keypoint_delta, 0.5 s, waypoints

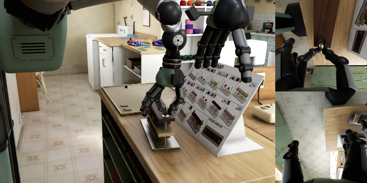R 192 119 588, 0 100 0, -30 0 95, 126, tips 0 -75 145, 23 74 147, 0 74 147, -23 74 147. L 97 314 837, -7 100 -1, 99 7 14, 0, tips 0 10 144, 23 -78 145, 0 -6 147, -23 -78 145. Base. Camera 461, 0 28 96, 100 0 0

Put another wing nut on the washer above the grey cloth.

R500500500t500500500i500500500m500500500r500500500 L499502499509500502493499500t500507500i500498499m500494500r500498499 B500500500
